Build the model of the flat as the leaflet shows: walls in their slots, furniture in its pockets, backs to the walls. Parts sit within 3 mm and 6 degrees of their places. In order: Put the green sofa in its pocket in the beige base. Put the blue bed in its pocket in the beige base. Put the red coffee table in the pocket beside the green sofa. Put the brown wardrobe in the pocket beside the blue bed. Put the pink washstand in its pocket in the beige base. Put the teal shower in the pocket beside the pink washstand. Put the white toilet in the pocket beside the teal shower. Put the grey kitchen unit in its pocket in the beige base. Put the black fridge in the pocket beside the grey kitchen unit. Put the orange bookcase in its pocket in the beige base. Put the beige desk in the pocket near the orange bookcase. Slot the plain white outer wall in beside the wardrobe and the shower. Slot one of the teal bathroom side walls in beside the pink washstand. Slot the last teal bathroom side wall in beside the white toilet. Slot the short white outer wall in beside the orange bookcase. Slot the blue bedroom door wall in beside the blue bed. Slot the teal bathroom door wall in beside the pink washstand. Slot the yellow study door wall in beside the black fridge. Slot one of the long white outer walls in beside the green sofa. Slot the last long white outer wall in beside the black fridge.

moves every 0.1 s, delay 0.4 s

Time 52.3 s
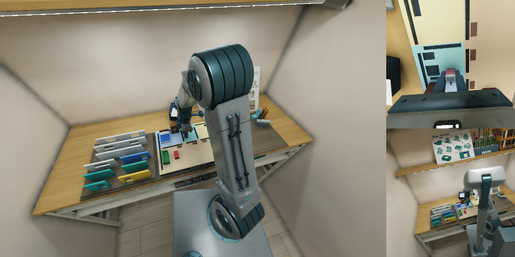C550 R491647364500600501527501404021e514528305

hold
R500500500
hold
hold
hold
R500500500500500500524
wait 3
R500497500
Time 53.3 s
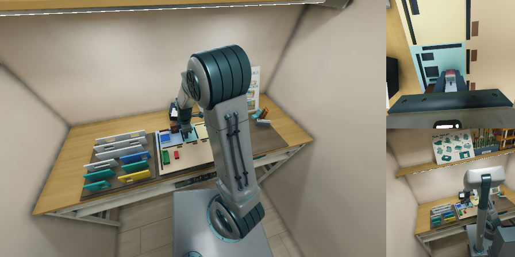C550 R491648364500600500527500404021e514528306

R500487500
R504476502
R517464506
R532462512
R548470518
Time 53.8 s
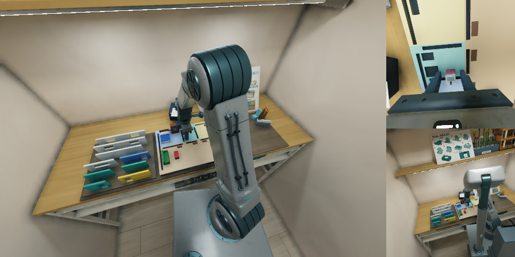C550 R491647364500600500527500404045e514527305

R557483523500499500500
R562493525
R563498524500498500500
R564500524
R564501524
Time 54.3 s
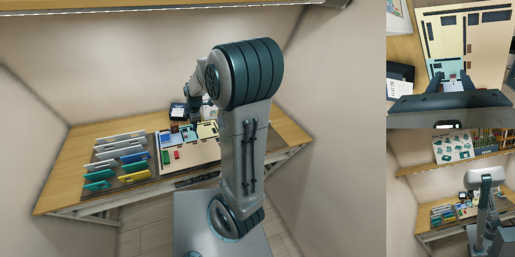C550 R508632371499600501528501404045e523523300

R564500525500499499500
R563500525500498499500
R563500524
R563500524500499500500
R564500524500499500500
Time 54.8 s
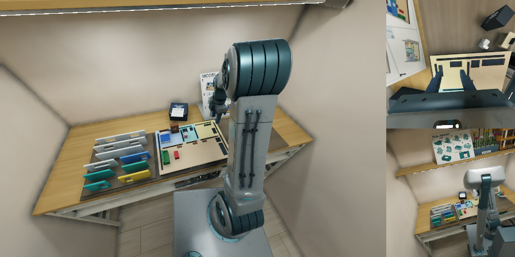C550 R543631385500600500530500405045e531526309

R563500525501498500500
R563501525
R563501524
R562501524500499500500
R558502523
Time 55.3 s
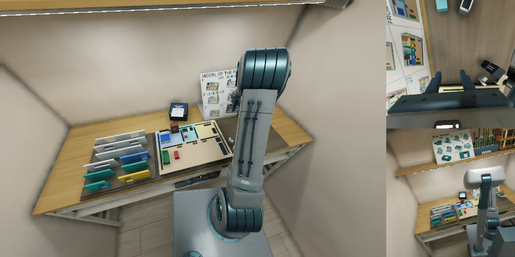C550 R572631396499600500532501405045e543535322

R550505519500499500500
R539507515
R525509510
R513508506
R505505502
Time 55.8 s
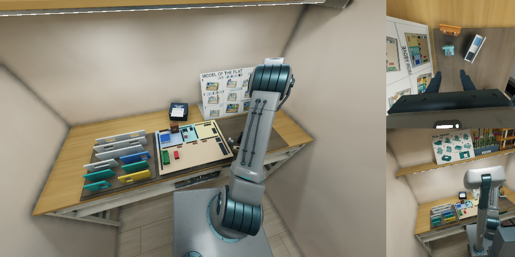C550 R602632408499600500534501406045e559549335

hold
hold
hold
hold
R499512500500500499500
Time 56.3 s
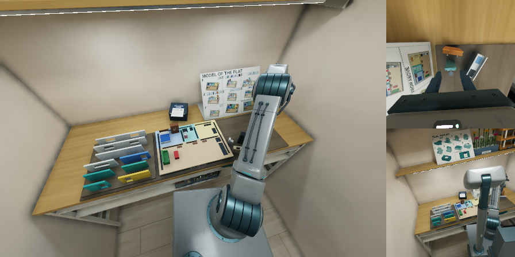C550 R609635411499600501534501406045e564555338

R499524499
R499535499
R500536500
R501532500
R500523500
R500511500
hold
